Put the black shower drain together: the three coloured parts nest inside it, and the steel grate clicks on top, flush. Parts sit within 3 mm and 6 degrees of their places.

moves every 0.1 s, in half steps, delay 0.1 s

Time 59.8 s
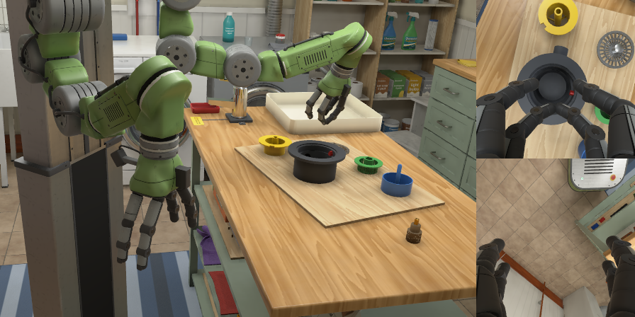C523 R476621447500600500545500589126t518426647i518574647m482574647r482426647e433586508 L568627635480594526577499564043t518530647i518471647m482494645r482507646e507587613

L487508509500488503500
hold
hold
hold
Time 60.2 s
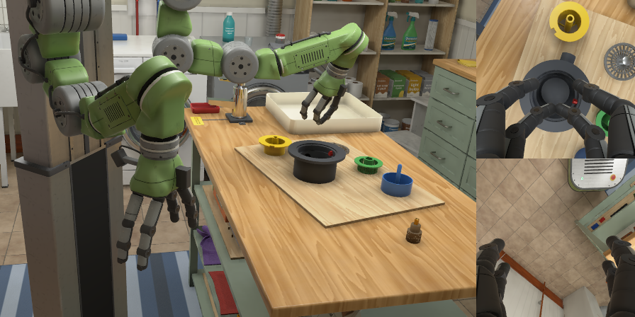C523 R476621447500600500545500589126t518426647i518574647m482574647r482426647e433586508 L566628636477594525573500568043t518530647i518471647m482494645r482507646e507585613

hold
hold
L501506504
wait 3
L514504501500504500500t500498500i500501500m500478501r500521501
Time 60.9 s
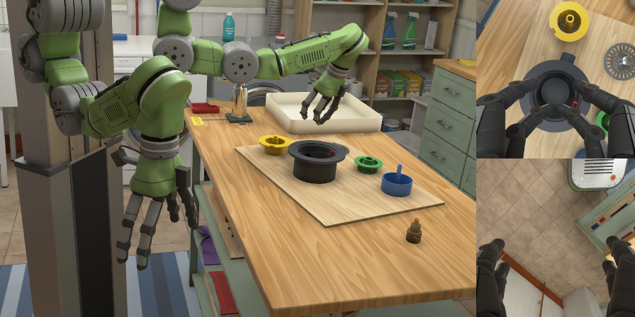C523 R476621447500600500545500589126t518426647i518574647m482574647r482426647e433586508 L566628636477594525574500568043t518530647i518471647m482494645r482507646e507586613

L530506494500510500500t500501500i500499500m500476501r500523501e518478484
L550508487500524500500t500501500e529476479
L569510480500538500500t500501500i500499500e536480475
L587512474500556500500
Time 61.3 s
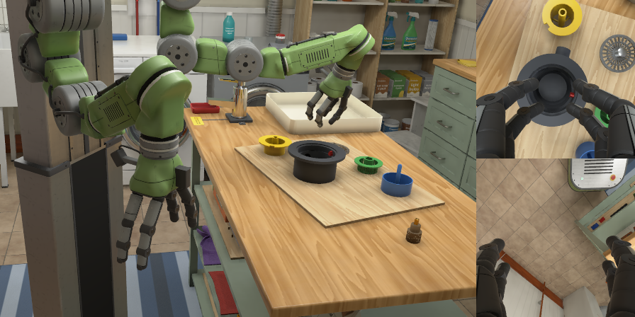C523 R476621447500600500545500589126t518426647i518574647m482574647r482426647e433586508 L574628634480594528581500558044t518530647i518470647m482472647r482527647e513583612

L600514470499570499500m500499500
L603518468499576499500
L605520466499578499500
L605524466500578497500
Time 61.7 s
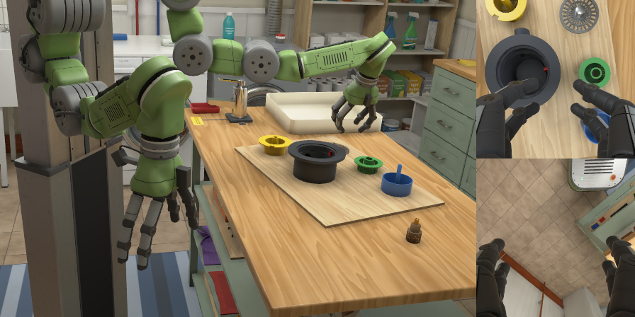C523 R476621447500600500545500589126t518426647i518574647m482574647r482426647e433586509 L595631627494594534599502512044t518530647i518470647m482470647r482530647e524583608

L603528465499578496500
L601534465499580496500
L595538467499578496500
L579546471499570499500
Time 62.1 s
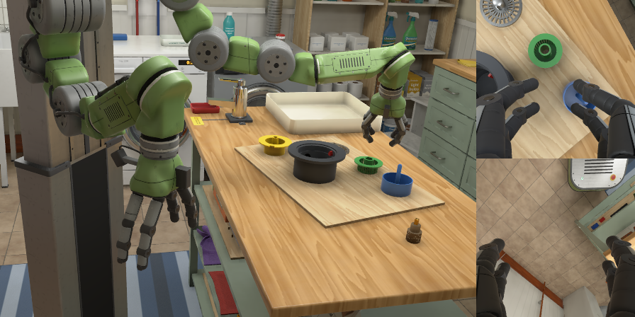C523 R476621447500600500545500589126t518426647i518574647m482574647r482426647e433586509 L618637619513594531590501457044t518530647i518470647m482470647r482530647e534581606

L559550479499558499500
L533552489499540496500
L514552498499522496500
L503546503499510499500
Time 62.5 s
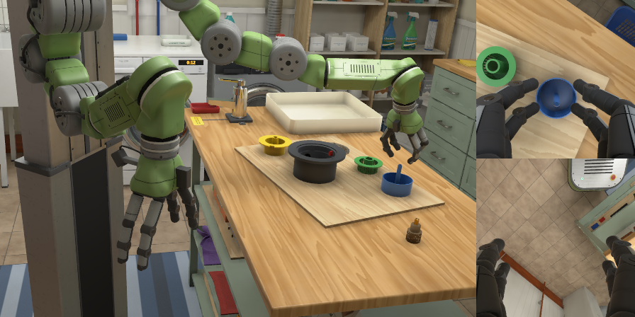C523 R476621447500600500545500589126t518426647i518574647m482574647r482426647e433586509 L629647614524594524569501428044t518530647i518470647m482470647r482530647e537581606

L498536504
L500522503
hold
hold
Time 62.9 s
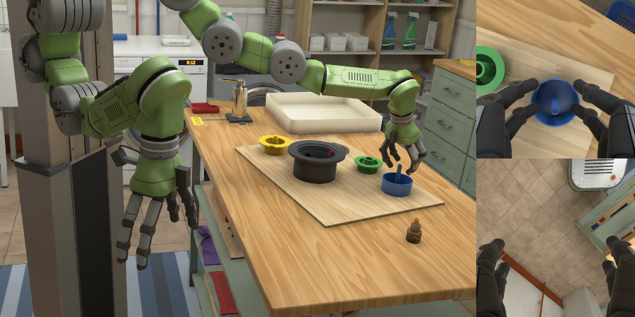C523 R476621447500600500545500589126t518426647i518574647m482574647r482426647e433586509 L629653614525594523568500426044t518530647i518470647m482470647r482530647e538582606

hold
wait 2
L498502504
L500500503
hold
